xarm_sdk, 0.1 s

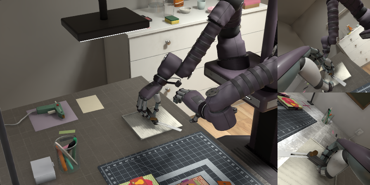R 623 -1 43, 4 0 -100, 100 5 4, 15, tips 15 24 140, 20 53 141, 4 53 141, -13 50 136, -27 50 121. L 567 205 162, 0 -64 -77, 0 77 -64, 72, tips 15 1 139, 21 -85 141, 4 -86 140, -13 -86 136, -27 -89 121. Camera 1260 1219 923, -38 -79 -49, -89 45 -4
right.set_servo_cartesian([622.8, -1.1, 42.9, 177.7, -0.1, 92.6])
right.set_gripper_position(108)
right.move_thumb(15.3, 23.6, 139.8)
right.move_index(20.5, 53.5, 141.4)
right.move_middle(3.8, 52.7, 140.5)
right.move_ring(-12.8, 50.3, 136.0)
right.move_little(-27.3, 50.2, 120.9)
left.set_servo_cartesian([566.9, 204.7, 161.5, -140.1, -0.1, -179.9])
left.set_gripper_position(534)
left.move_thumb(14.5, 1.3, 139.4)
left.move_index(21.2, -85.4, 140.5)
left.move_middle(4.2, -85.5, 140.4)
left.move_ring(-12.6, -85.9, 136.3)
left.move_little(-27.3, -89.1, 121.0)

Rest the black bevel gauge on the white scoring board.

right.set_servo_cartesian([620.0, -0.7, 27.4, 178.0, 0.0, 92.6])
right.set_gripper_position(3)
right.move_thumb(15.0, 40.6, 135.8)
right.move_index(19.7, 42.4, 137.1)
right.move_middle(4.0, 50.3, 139.2)
right.move_ring(-12.3, 47.9, 135.0)
right.move_little(-27.3, 50.1, 120.9)
left.set_servo_cartesian([567.0, 204.8, 161.4, -140.1, -0.1, -179.9])
left.set_gripper_position(536)
left.move_thumb(14.7, 1.1, 139.4)
left.move_index(21.2, -85.9, 140.5)
left.move_middle(4.2, -86.3, 140.4)
left.move_ring(-12.6, -85.7, 136.3)
left.move_little(-27.3, -89.0, 121.0)
